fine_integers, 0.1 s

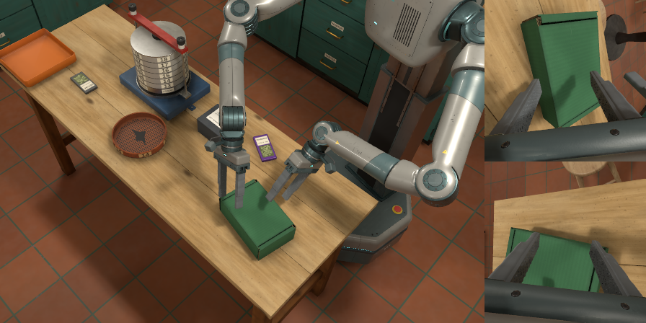R 769 43 138, 31 40 -86, 4 -91 -41, 80. L 634 116 122, 62 -1 -79, 79 -2 62, 78. Base. Camera 1237 700 1420, -36 -47 -80, -81 59 2
76890,4306,13752,-26790,392,-4349,7988,63374,11568,12190,18577,18111,6285,7815,0,0,0

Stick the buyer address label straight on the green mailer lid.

72175,-1994,14684,-26502,3287,-3927,7817,63351,11478,12182,18579,18110,6300,7815,0,0,-2
